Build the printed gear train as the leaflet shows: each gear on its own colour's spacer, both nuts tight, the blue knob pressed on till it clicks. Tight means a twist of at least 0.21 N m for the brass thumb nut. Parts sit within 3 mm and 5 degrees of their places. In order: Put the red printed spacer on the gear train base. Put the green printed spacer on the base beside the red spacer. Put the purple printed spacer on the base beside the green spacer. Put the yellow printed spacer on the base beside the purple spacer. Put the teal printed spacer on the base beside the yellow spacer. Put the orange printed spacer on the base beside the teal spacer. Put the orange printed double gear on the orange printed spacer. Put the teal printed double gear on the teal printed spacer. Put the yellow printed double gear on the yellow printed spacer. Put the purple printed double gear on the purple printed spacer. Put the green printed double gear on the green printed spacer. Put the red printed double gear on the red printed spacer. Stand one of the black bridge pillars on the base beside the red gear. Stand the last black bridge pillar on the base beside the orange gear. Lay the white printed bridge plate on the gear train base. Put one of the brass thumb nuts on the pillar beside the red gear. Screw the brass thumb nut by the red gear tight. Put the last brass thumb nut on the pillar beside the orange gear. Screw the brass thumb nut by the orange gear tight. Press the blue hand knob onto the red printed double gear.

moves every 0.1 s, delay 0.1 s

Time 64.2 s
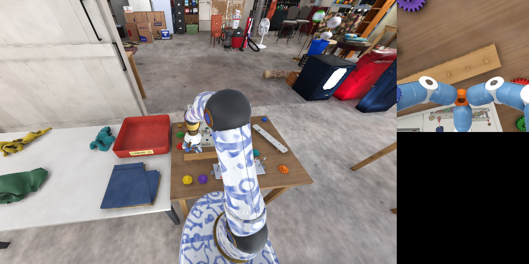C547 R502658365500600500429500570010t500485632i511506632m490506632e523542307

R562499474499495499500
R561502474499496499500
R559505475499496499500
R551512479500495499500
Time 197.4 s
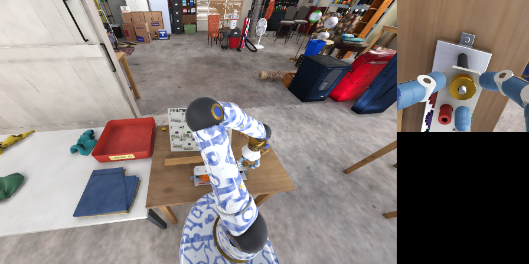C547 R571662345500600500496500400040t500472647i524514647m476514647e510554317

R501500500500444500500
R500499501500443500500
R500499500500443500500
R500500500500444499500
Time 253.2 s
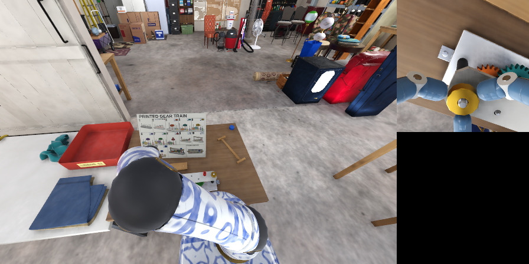C547 R461667322499600502598501522036t500473632i523513632m478512632e491547272

R500500501500443500500i501501500
R500500501500442500500
R500499501500442500500
R500499500500443500500m499500500
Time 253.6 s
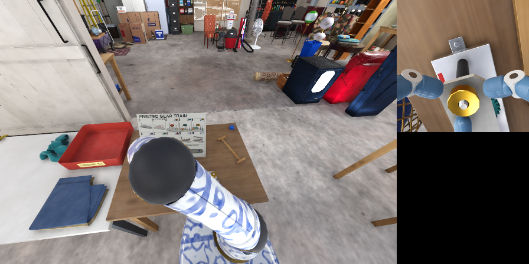C547 R461667322498600500556501583042t500471632i526515632m476514632e494545277

R499500500500443500500
R499500500500443500500
R500500500500442500500t500500501
R500499500500442500500e506499510
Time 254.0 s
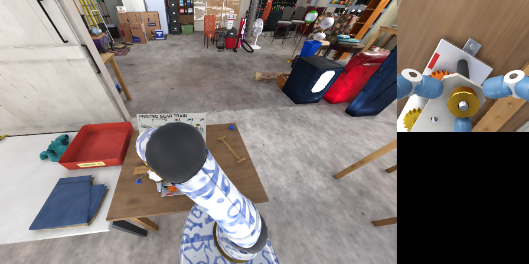C547 R460667322498600499475501597042t500471632i525515632m475514632e498543284

R499500500500442500500
R499500499500443500500
R500500499500444500500
R501500499500443500500
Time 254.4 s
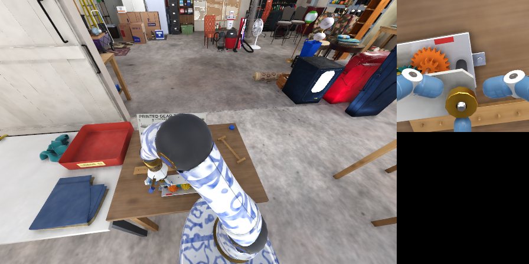C547 R460667322500600498410501545042t500471633i525515632m475514632e501543289

R501500499500443499500
R500500500501443499500
R500500500501443500500
R501500500500443500500
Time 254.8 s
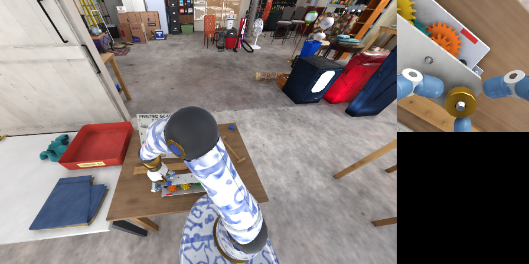C547 R460667322502600499407501462042t500471633i525515632m475514632e504543294

R501499499500442500500e506500508
R500500499500443500500
R501500500500443500500
R501500501500443500500
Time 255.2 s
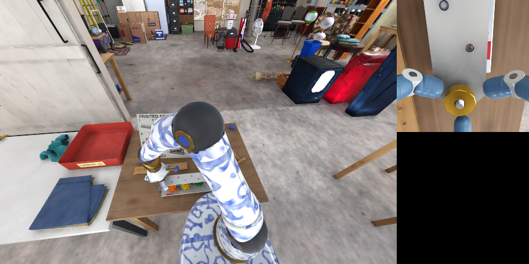C547 R460667322502600500468501405042t500471633i525515632m475514632e507543298

R501499500501443500500
R500500499500454500500
R500501500499476501500
R500502501498493502500
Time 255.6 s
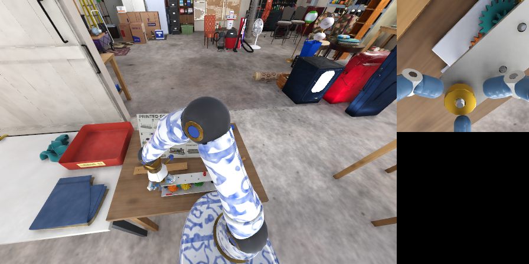C547 R461667322502600502545501411042t500471633i525515632m475514632e511544303

hold
hold
hold
Rt500506500i496497500m504498500
hold
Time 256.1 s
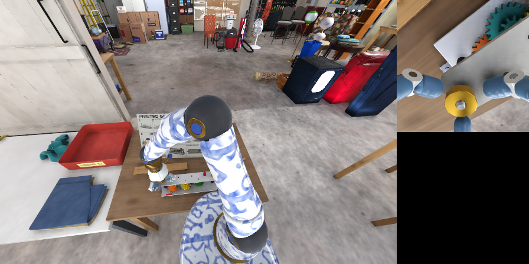C547 R461668322500600500550500414042t500471633i525515632m475514632e512544304

Ri496498500m504498500
Rt500500499i496498500m504498500
Rt500498499i496498500m504498500
Rt500498500i496498500m504498500
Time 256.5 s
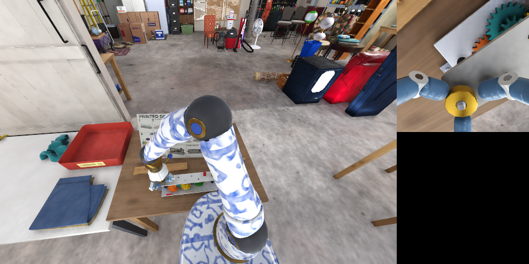C547 R461668322500600500550500414032t500476633i521512632m479512632e512544304

Ri496498500m504498500
Ri500499500m504498500
Rt500502499i499499499m501499499
Rt500505498i495497497m504498497
Rt500507497i492496495m507496495
Rt500507497i490495494m509495494
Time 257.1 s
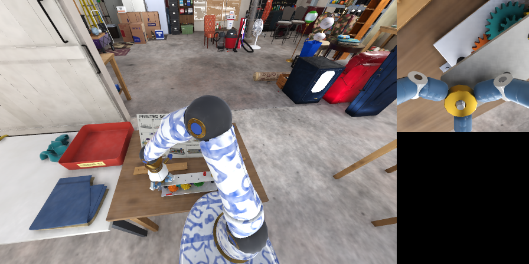C547 R461668322500600500550500414026t500476632i518510632m484510632e512544304

R500500500500511500500i491495495
R500500500500535500500m508495495e493498489
R499499500499553500500
R499499500499560500500
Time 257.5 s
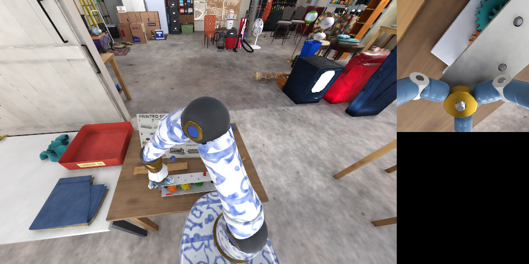C547 R460668322500600500508500400025t500477632i517510632m484510632e509544301

R500500501500560500500
R500500501500561500500
R500499501500561500500
R501499501500561500500
